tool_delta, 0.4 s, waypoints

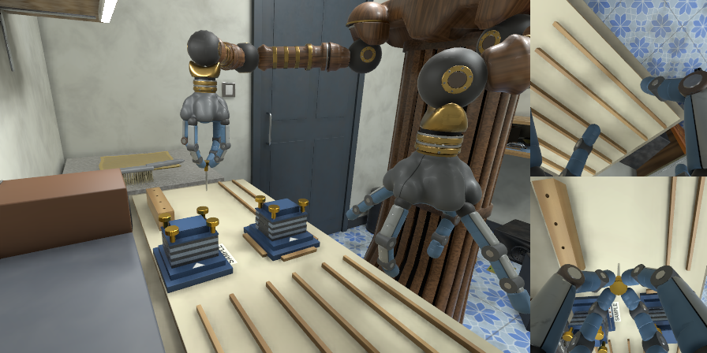R -156 210 790, -3 100 0, 93 2 -37, 20, tips 0 -20 178, 20 -1 178, 0 19 178, -19 0 178. L 256 276 435, 0 100 0, 87 0 49, 88, tips 0 54 179, 146 0 158, 0 -54 179, -146 0 157. Camera 391, 1 31 95, 100 -2 0

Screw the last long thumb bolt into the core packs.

R502593491498501412485t500510495i484500491m500484491r515500492 L500500500500500500499t500501500i501500500m500500500r500500501
